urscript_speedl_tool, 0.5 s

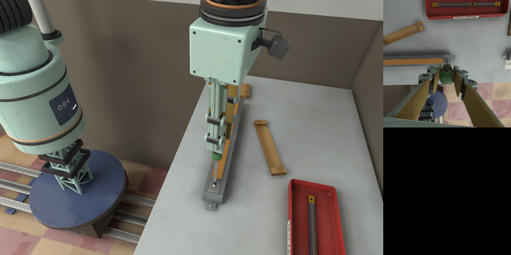R 56 378 382, 0 100 0, -42 0 -91, 32. Camera 600, 0 68 73, 100 1 0

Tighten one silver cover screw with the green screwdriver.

speedl(in_tool([0.001, -0.001, -0.010, 0.00, 0.01, -0.60]), a=5)
rq_move(255)
